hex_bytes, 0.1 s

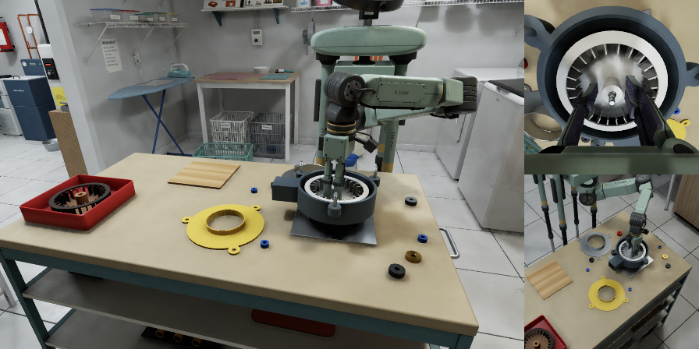R 174 367 693, 0 100 0, -50 0 -86, 45. Base. Camera 456, -1 42 91, 100 3 0

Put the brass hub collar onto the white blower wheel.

8018017B6800800800A0A800800800
